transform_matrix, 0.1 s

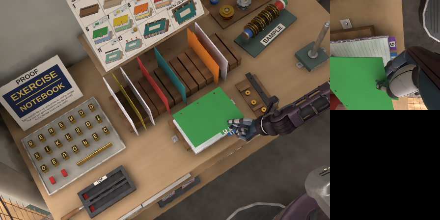R 438 -128 106, 84 52 -18, -20 -1 -98, 0, tips 12 34 103, 20 42 105, 5 42 105, -8 35 47, -18 35 43. Base. Camera 140 264 1413, 34 -18 -92, -64 -76 -9
matrix: 0.508 -0.201 0.837 0.438 -0.855 -0.006 0.518 -0.128 -0.099 -0.979 -0.176 0.106; gripper: 0.000; thumb: 0.012 0.034 0.103; index: 0.020 0.042 0.105; middle: 0.005 0.042 0.105; ring: -0.008 0.035 0.047; little: -0.018 0.035 0.043
base: 0.000 0.000 0.000

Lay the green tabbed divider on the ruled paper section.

matrix: 0.513 -0.222 0.829 0.437 -0.849 0.006 0.528 -0.128 -0.122 -0.975 -0.185 0.095; thumb: 0.017 0.067 0.083; index: 0.014 0.024 0.096; middle: 0.003 0.026 0.094
